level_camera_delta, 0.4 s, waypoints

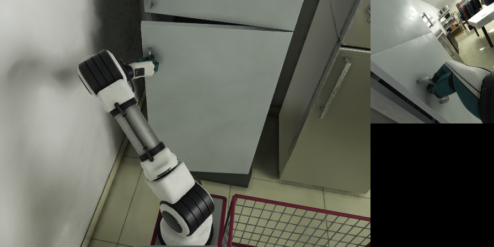R -120 860 1126, 16 27 95, 99 0 -16, 0, tips 14 47 123, 22 51 126, 4 50 123, -12 54 121. Camera 1880, 2 75 66, 100 -3 0

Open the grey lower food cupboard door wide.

R510502415491498501500t506529483i498480491m500495497r500497499
